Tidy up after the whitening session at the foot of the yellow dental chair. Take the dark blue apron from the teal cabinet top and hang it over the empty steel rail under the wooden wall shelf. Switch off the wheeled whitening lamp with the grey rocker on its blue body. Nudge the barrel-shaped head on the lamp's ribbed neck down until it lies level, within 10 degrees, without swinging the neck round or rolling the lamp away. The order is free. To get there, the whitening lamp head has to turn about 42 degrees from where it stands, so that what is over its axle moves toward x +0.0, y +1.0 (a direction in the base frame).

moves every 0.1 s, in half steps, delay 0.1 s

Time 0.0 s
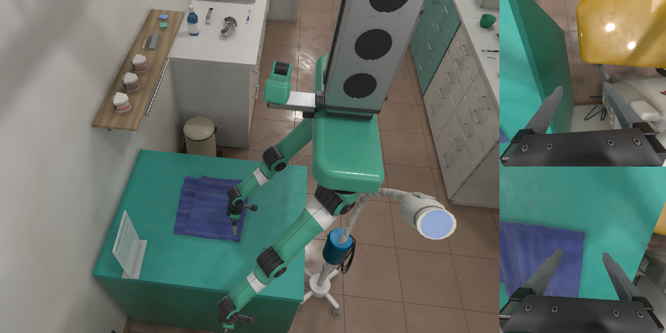C552 R493891464500600500488500401080e533786482 L490891351500600500488500401080e526787375

hold
B500496500
B500484500
B500469500
B500455500
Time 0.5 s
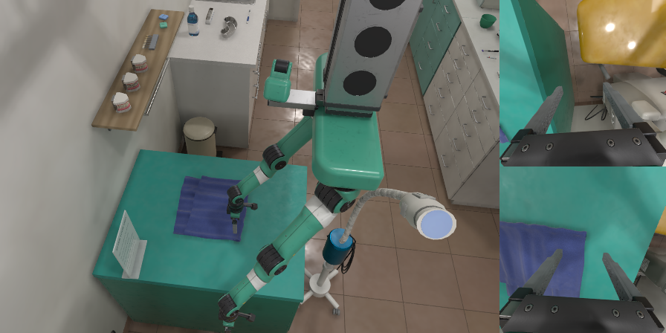C552 R494891468500600500488500401080e533786484 L490891354500600500488500401080e526786377

B500446500
B500442501
B500442501
B500447500
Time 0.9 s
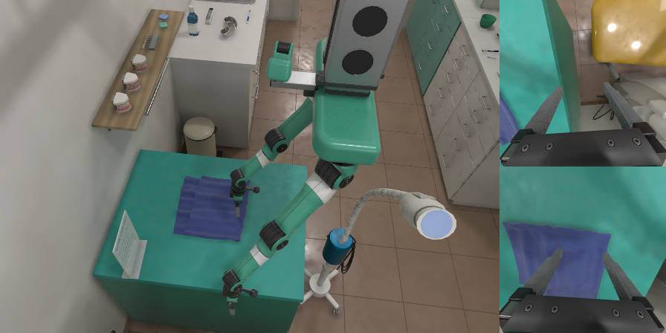C552 R496891491500600500488500401080e536786505 L493891378500600500488500401080e528786398

B500457500
B500470500
B500485500
hold
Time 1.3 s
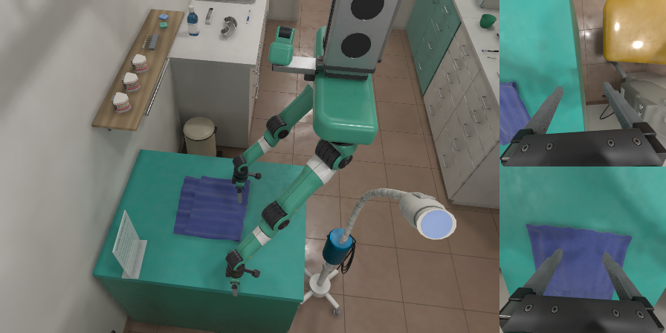C552 R498891508500600500488500401080e538786524 L495891395500600500488500401080e531787417

hold
hold
hold
hold
R489502503499498504500e491492501 L482502511497502503500e486490504
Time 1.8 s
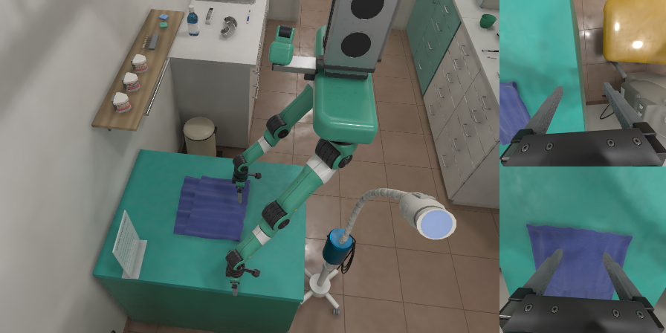C552 R498891507500600500488500401080e538786525 L495891394500600500488500401080e531787418

R476504509495498509496e487492506 L460502527495502509496
R455504517494496519500e500506519 L426502552492504516500e485506539
R439504524492494525494e513522532 L406502574490506524494e491518558
R431500532493494529500e525536538 L397500595491508529500
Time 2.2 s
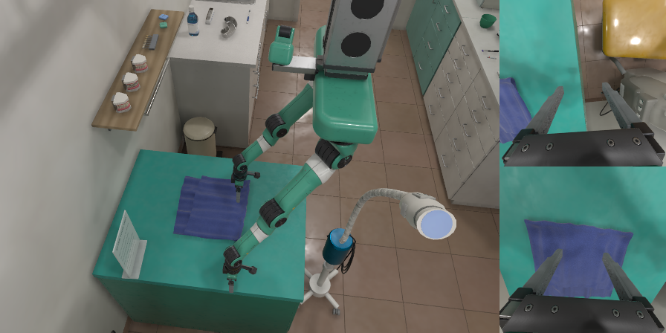C552 R495891509496600498490497401079e537786526 L489891398496600498487497401076e528786421

R431496536492492531497e535542541 L397494607492510531497
R438488541494492532500 L408484619496510532500
R445480545496494532500 L418476627500510534500
R454468550500494534500 L434466636503510535500
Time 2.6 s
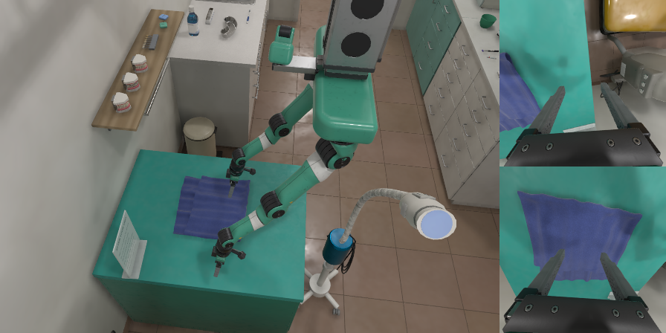C552 R484891514479597493495491401071e542792533 L472890415479598493483489402071e530792434

R462458553501494534495 L447458643506510533495
R471448556501494534500 L464448648510510533500
R479440558503494535500 L478440651512510533500
R488430561505496535500 L494430652517512533500
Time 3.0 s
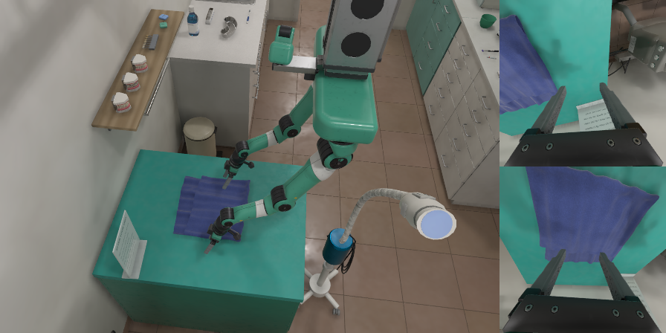C552 R476883524459591491501491400066e557803542 L461882442459591497480488403066e544802447

R497422562508496534495 L511424653519514532495
R505412563508496534500 L529414650522514530500
R512408561510496533500 L539410643522514528500
R517418552510498528500 L544418617520512523500
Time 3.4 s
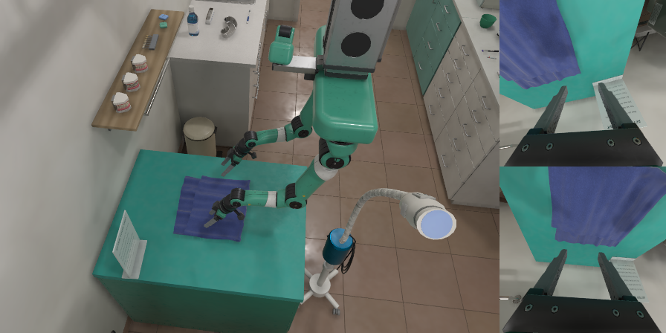C552 R475869535442581493505495400061e572808546 L463869468443582510475494404061e559807452

R515434539508500521500 L539436586518510516500
R510460522 L526462550511508510500
L512482523
R501496503501500503500
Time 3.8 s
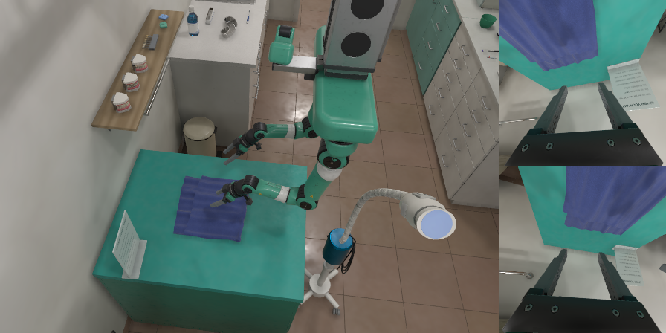C552 R478859541433574495506499400061e580809547 L469859482436575520470499405061e566808451

R500500500
hold
hold
hold
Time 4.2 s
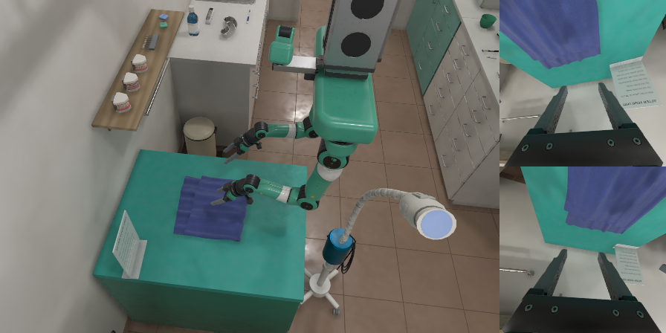C552 R478859541433574496506500400061e580809547 L469859482436574521469500405061e566808451

hold
R498500499
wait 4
R500504500 L500504500
R500514500e500514500 L500512500e500514500
R500524500e500526500 L500524500e500526500
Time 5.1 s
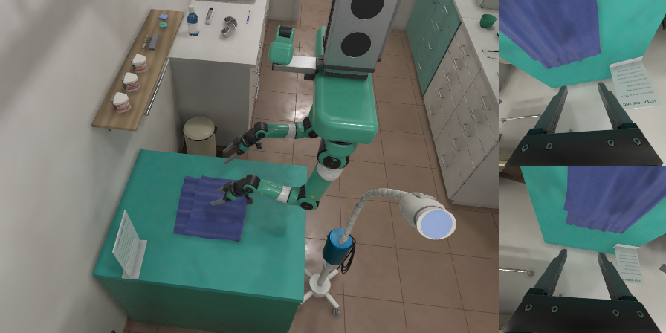C552 R478859541433574496506500400061e580809547 L469859482436574521469500405061e566808451

R500536500e500540500 L500536500e500540500
R500546500e500546500 L500546500e500546500
R500556500e500550500 L500556500e500550500
R500564500e500552500 L500564500e500552500
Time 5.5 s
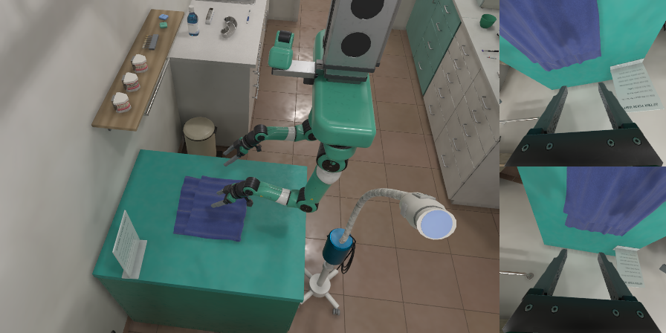C552 R478866541433574496506500400061e580816547 L469865482436574521469500405061e566816451

R500562500e500552500 L500562500e500552500
R500558500e500552500 L500558500e500552500
R500552500e500552500 L500552500e500552500
R500550500e500552500 L500550500e500552500
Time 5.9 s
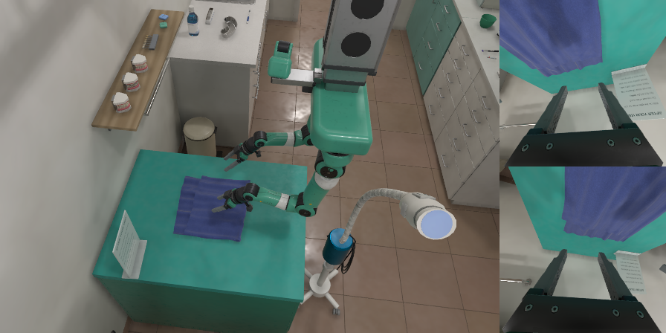C552 R478875541433574496506500400061e580823547 L469875482436574521469500405061e566823451

R500550500e500552500 L500550500e500552500
R500550500e500552500 L500550500e500552500
R500552500e500552500 L500552500e500552500
R500552500e500552500 L500552500e500552500
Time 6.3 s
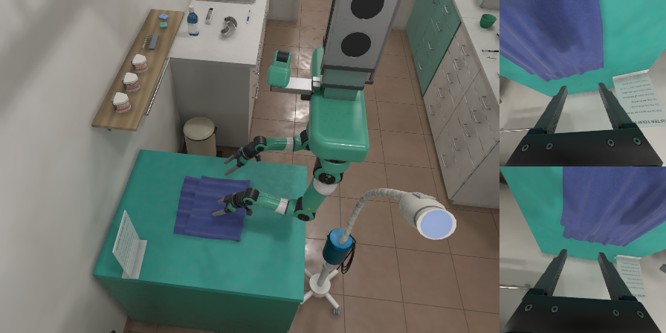C552 R478884541433574496506500400061e580832547 L469884482436574521469500405061e566832451

R500554500e500552500 L500554500e500552500
R500552500e500552500 L500552500e500552500
R500550500e500552500 L500550500e500552500
R500550500e500552500 L500550500e500552500
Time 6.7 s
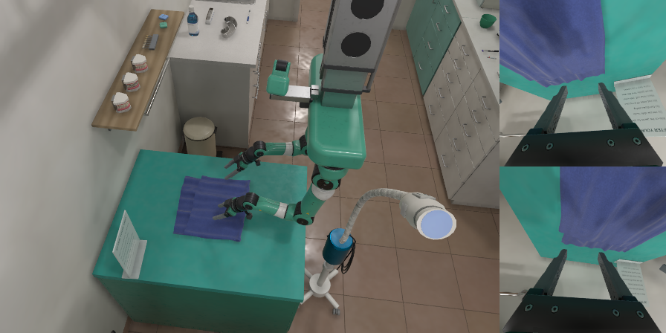C552 R478893541433574496506500400061e580841547 L469893482436574521469500405061e566841451

R500550500e500552500 L500550500e500552500
R500552500e500552500 L500550500e500552500
R500552500e500552500 L500552500e500552500
R500550500e500552500 L500552500e500552500
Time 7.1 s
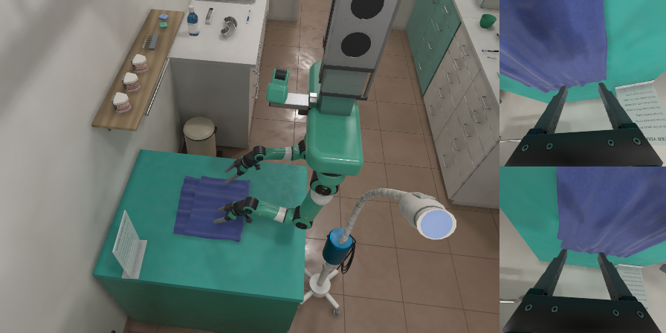C552 R478903541433574496506500400061e580852547 L469902482436574521469500405061e566852451

R500552500e500552500 L500552500e500552500
R500552500e500552500 L500552500e500552500
R500552500e500552500 L500550500e500552500
R500552500e500552500 L500552500e500552500
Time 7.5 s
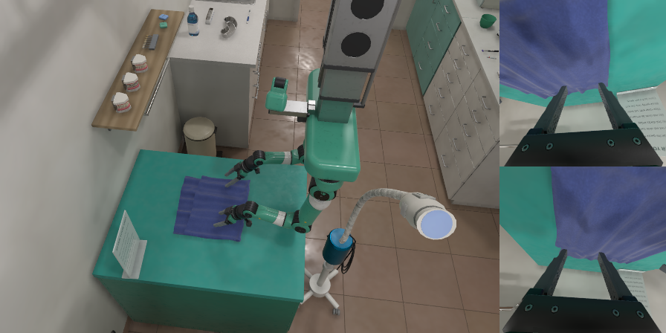C552 R478910541433574496506500400061e580859547 L469910482436574521469500405061e566858451

R500550500e500552500 L500552500e500552500
R500548500e500552500 L500548500e500552500
R500538500e502552501 L500538500e500552500
R500528500e502540501 L500528500e500540500
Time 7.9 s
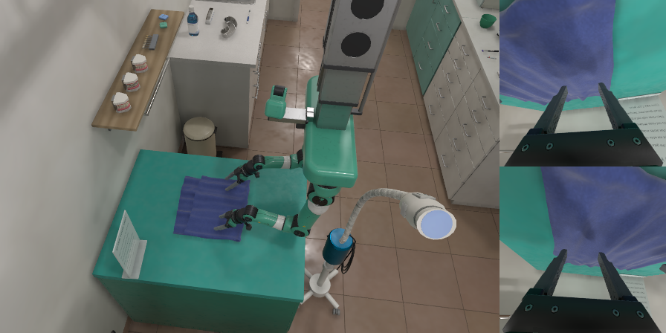C552 R477919541432574496506500400061e580868547 L469919482436574521469500405061e566867451

R500516500e500524500 Le500524500
R500508500
hold
L500502500
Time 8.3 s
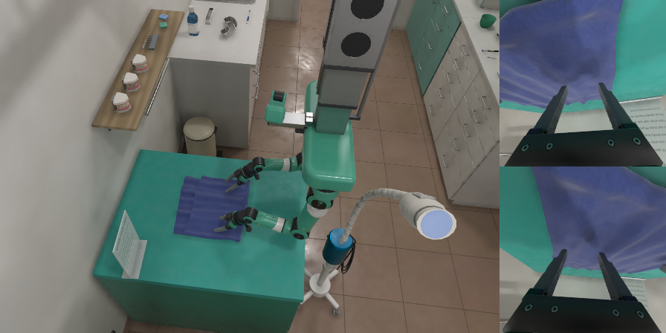C552 R477922541432574496506500400061e580873547 L469922482436574521469500405061e566873451

hold
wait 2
R500504500 L500504500
R500506500501500498500 L500508500501500498500
R500510500501500496500 L500512500499500496500
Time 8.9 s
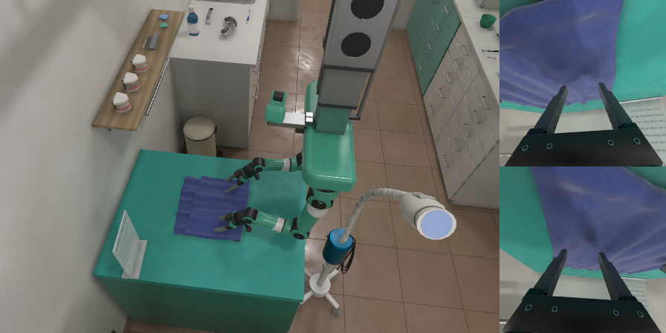C552 R478923541433574496506500400061e580873547 L469923482436574521469500405061e566873451

R498512499499500496500 L500514500
R498514499499500496500 L500514500499498496500
R500514500499500496500 L500514500
R500512500 L500512500499500497500
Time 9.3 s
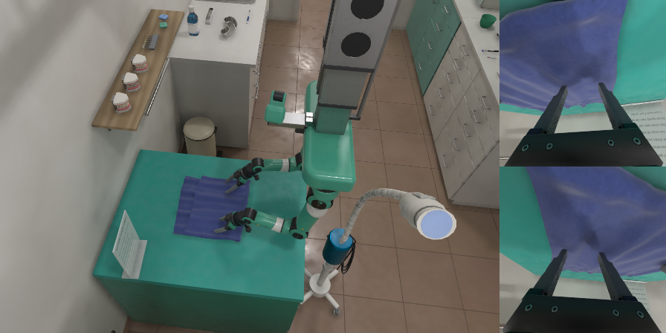C552 R477925541435576496506500400061e578873547 L469925482438576520470500405061e565872452

R500512500501500496500 L500514500499500497500
R500512500 L500512500
R500512500 L500512500
R500514500 L500512500
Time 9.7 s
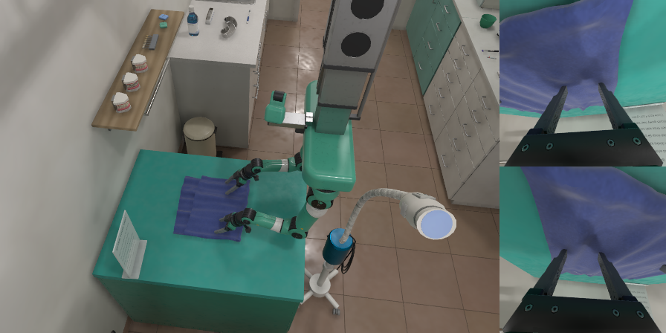C552 R477927541436577496506500400061e577873547 L469927482439577520470500405061e564872452

R500514500 L500514500
R500514500500500500497 L500514500500500500497
R500514500500500500490 L500514500500500500490
R502500501500500500490 L502500501
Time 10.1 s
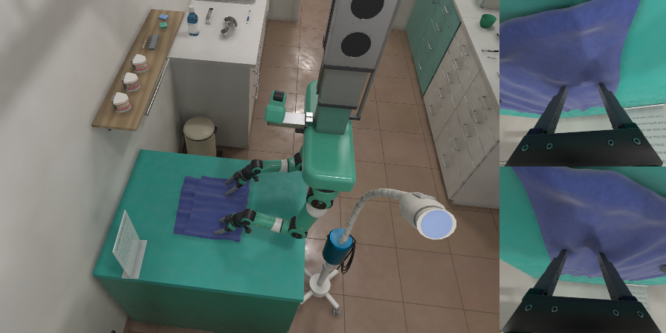C552 R477928541435576496506500400057e577872547 L469928482438576520470500405061e564872452

R504500501501500498490 L503500499501500498490
R504500501501500498490 L504500499501500498490
R500500500501500498497
L500500500500500500497
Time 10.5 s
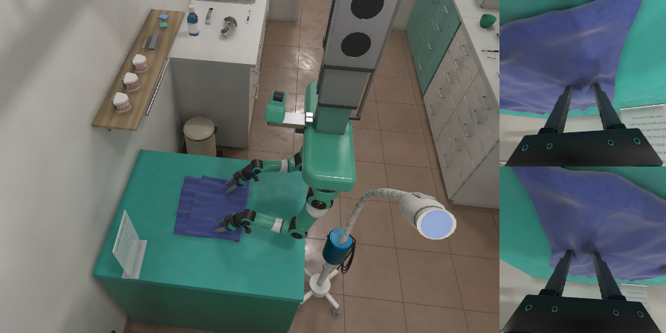C552 R477928541436576496506500400039e577873547 L469928482439576520470500405042e564872452

R500500500500500500500
R501500496500500500490 L501500504500500500490
R500500487500500500490 L502500513500500500490
R498500480500500500490 L504502520500500500490
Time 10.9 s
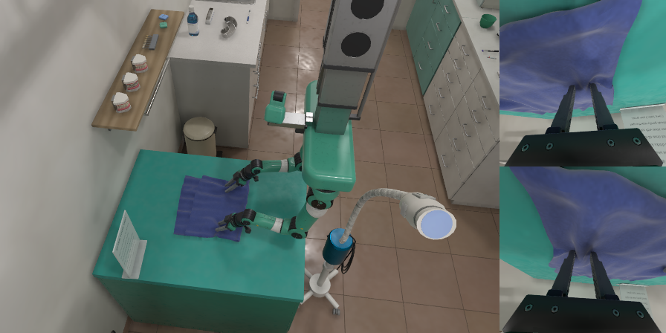C552 R477928541436577496506500400029e577873547 L469928482439576520470500405029e564872452

R495500475500500500490 L505502525500500500490
R497500478500500500490 L503502522500500500490
R498500487500500500490 L503500516500500500491
R500500494500500500495 L502500507500500500495
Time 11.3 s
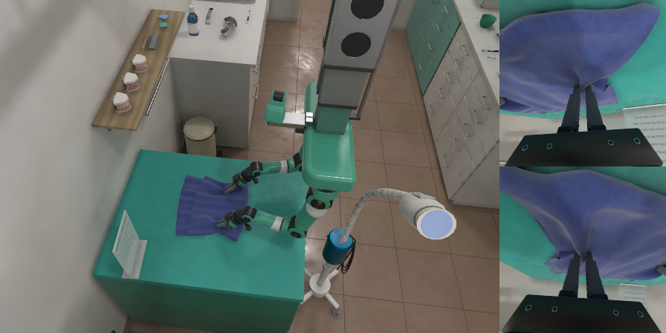C552 R477928537436577496506500400009e576872546 L469928486438576520470500405009e564872453

R501500498500500500495 L501500503500500500495
R500502500 L500502500500500500495
L500502500500500500495
hold
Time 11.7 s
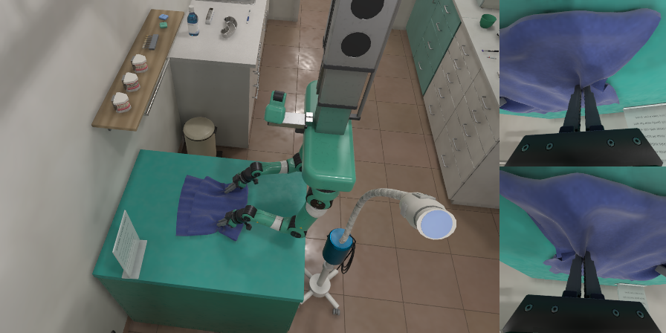C552 R477928537436577496506500400003e576872546 L469928486438576519470500405006e564872453

R500500500500500500490
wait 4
R500502500
hold
R501502503
hold
hold
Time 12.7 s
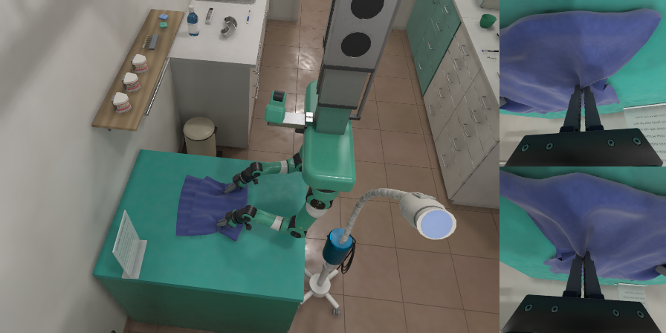C552 R477928537436576496506500400003e576872546 L469928486438576519470500405005e564872453

hold
hold
R496490501499500502500 L496490501501502503500
R491474501499498508500 L491474501503502505500
R479450501499498515500 L480450504504502512500
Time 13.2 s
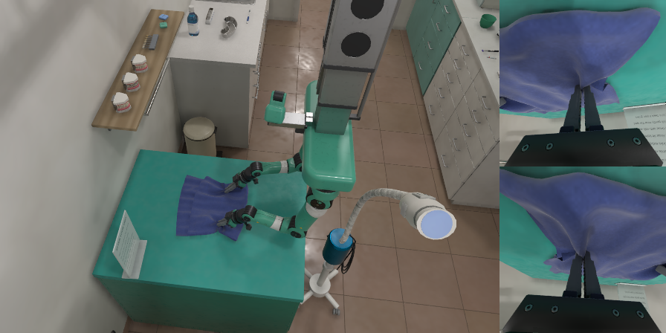C552 R476928537435576496506500400003e576872546 L469928486438576520470500405005e564872453

R468428502499496523500 L468428506506502519500
R451404501497498528500 L453404510508504526500
R439388501498498533500 L439388514511504531500
R424376500498500537500 L427376516512502533500
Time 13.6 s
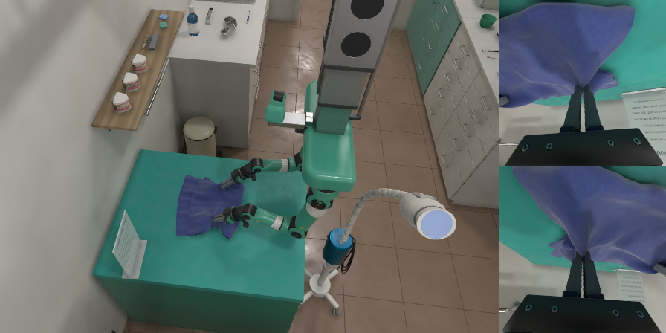C552 R471915537426567494508500400003e577873546 L464915488430568524468500405005e564872453

R417372502498500539500 L421372516512500535500
R415370504498500539500 L419368518513498536500
R417368504498500539500 L421368516513498538500
R421366504498502537500 L424364515513496538500
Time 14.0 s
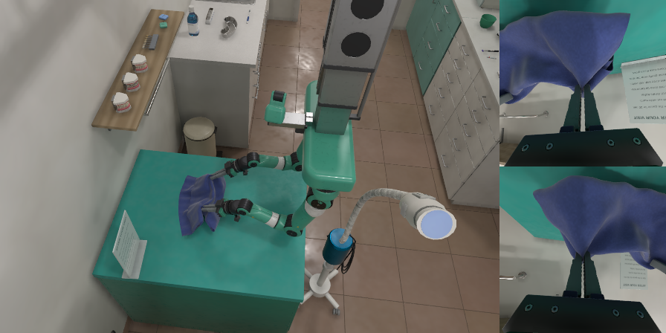C552 R455890538412547493508500400003e569871546 L448890491417548528468500405005e557871455

R427362504498502537500 L429360510511496537500
R434358504498502539500 L436358509511498537500
R439356505498502539500 L441356506513498538500
R448354506498502539500 L448354504513498538500
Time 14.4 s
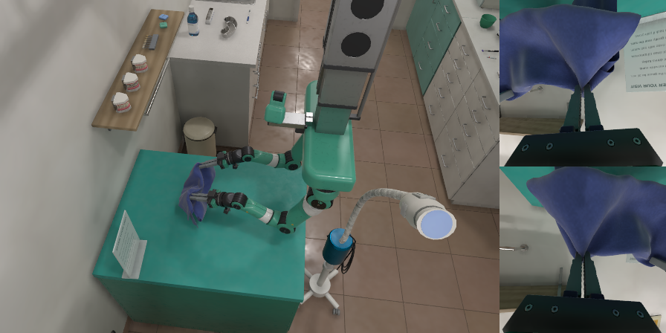C552 R444870538404529494507501400003e563869546 L438869492409530529469500405005e551869456

R453350508498502539500 L453350502513498536500
R460348508498502539500 L460348500511498537500
R466348508498502539500 L467348498511498537500
R474346508498502539500 L474348496511498537500
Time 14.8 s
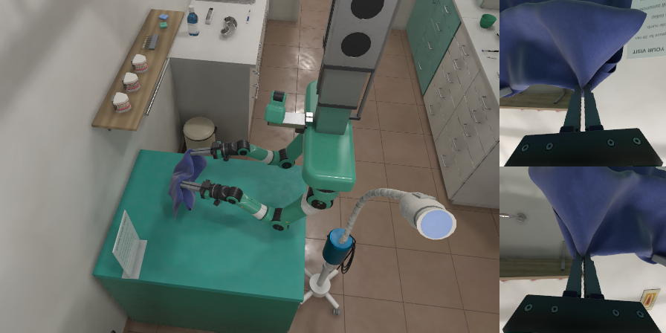C552 R435841539400504495505500400003e552865546 L430841493405504529471500404005e541864459

R482350511498502537500 L481350494511498537500
R488362511500502534500 L486362491510498533500
R491382508499502529500 L492382491509498530500
R496410505499500523500 L496410492507498523500
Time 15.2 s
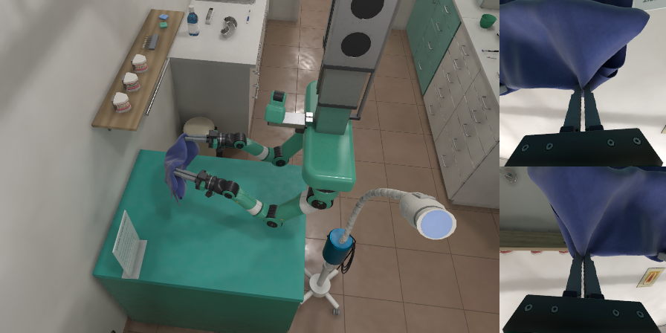C552 R433817541401484496504500400003e545860546 L427817491405484528472500404005e535860460

R499438504499500516500 L497438495505498516500
R499466502 L499466497
R500484500500500506500
hold
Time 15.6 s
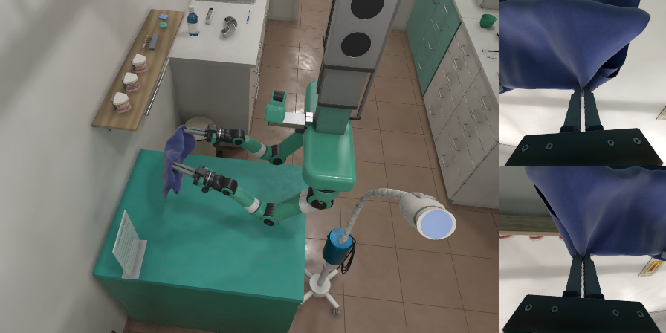C552 R432809541403477496504500400003e543859546 L426809491406477527473500404005e532858460

R500500500
hold
hold
hold
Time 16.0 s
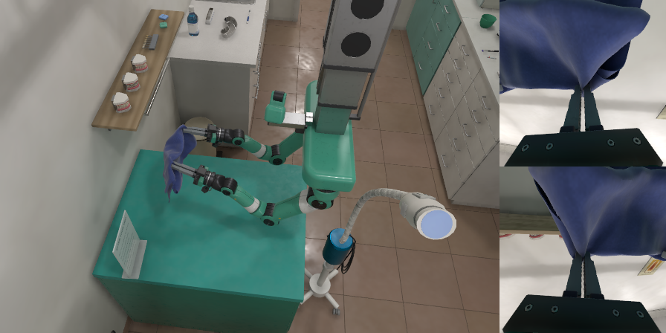C552 R432809541403476496504500400003e543859546 L426809491407477527473500404005e532858461

hold
hold
hold
hold
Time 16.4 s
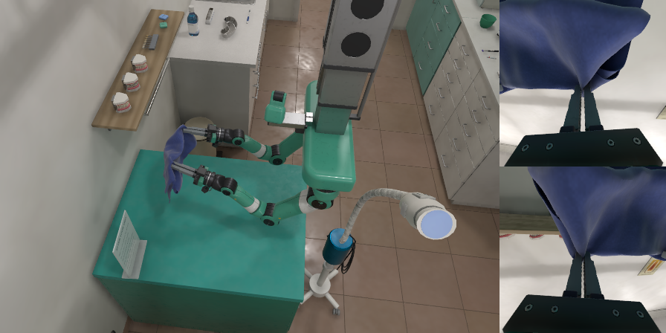C552 R432809541403476496504500400003e543859546 L426809491407477527473500404005e532858461

hold
hold
hold
hold
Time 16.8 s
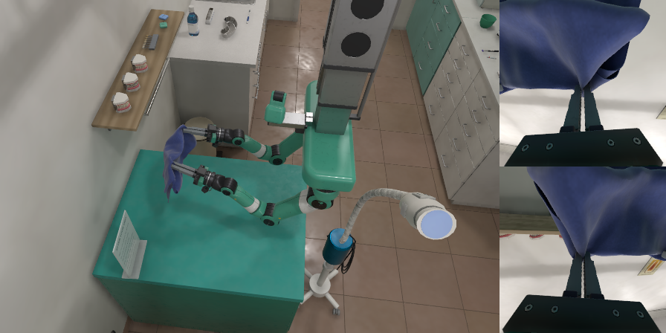C552 R432809541403476496504500400003e543859546 L426809491407477527473500404005e532858461

hold
hold
hold
hold
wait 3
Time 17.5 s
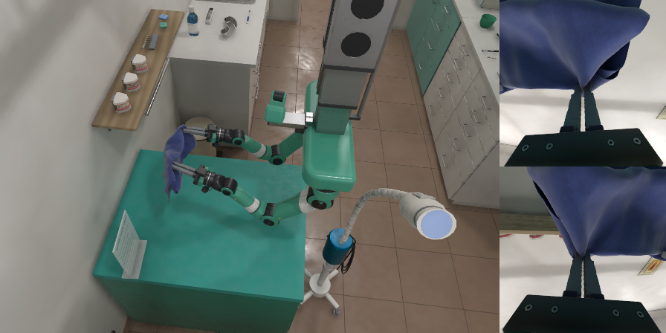C552 R432809541403476496504500400003e543859546 L426809491407477527473500404005e532858461

hold
hold
hold
hold
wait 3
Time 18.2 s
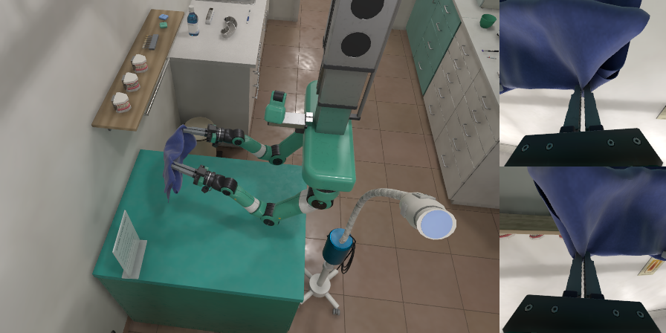C552 R432809541403476496504500400003e543859546 L426809491407477527473500404005e532858461

hold
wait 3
B501498500
B502494500
B505488500
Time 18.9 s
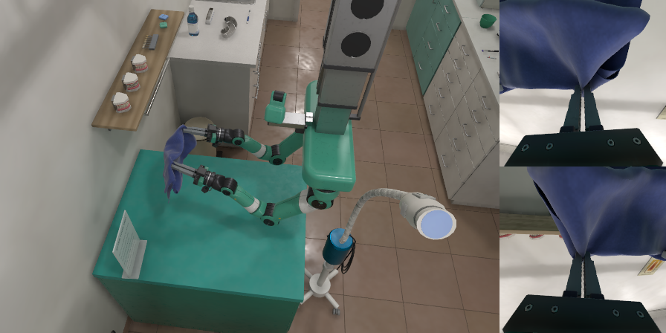C552 R432809542403476496504500400003e542859547 L426809491407477527472500404005e532858462

B508481500
B510474500
B512468500
B514463500
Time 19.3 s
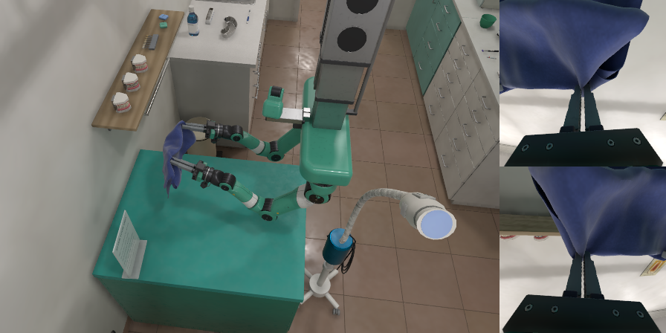C552 R430809549403476496504500400003e541859554 L424809498407477527472500404005e530858469

B517458500
B519453500
B520449500
B522445499
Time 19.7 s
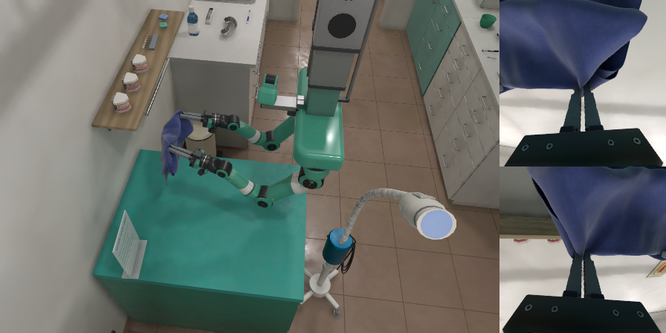C552 R426809567403476496504500400003e536859572 L419809517407477527472500404005e525858487

B523441499
B525438500
B526435500
B526433500
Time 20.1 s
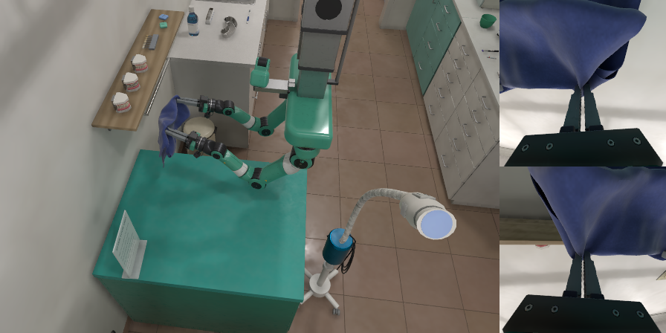C552 R418809597403476496504500400003e527859605 L412809547407477527472500404005e516858520

B526432500
B527432500
B528431500
B527431500
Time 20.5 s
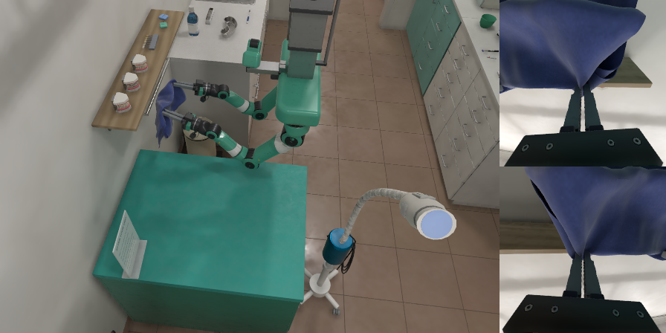C552 R411809624403476496504500400003e521859628 L405809573407477527472500404005e511858543

B526433500
B526435499
B525437499
B524439500
